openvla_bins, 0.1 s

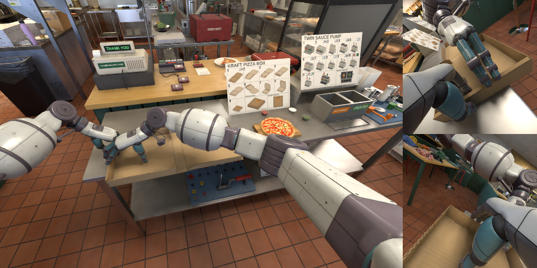R -319 113 719, -27 76 59, -93 -5 -36, 119, tips 21 -14 152, 30 132 153, 6 133 154. L -410 85 778, 0 74 68, -97 16 -17, 3, tips 23 -49 152, 30 -73 153, 7 -73 153. Base. Head -11 42. Camera 611, 0 -74 -67

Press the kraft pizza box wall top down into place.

128 130 131 128 128 127 241 128 128 128 128 128 128 128 128 128 129 128 127 128 128 128 0 128 128 128 128 128 128 128 128 128 128 128 128 128 128
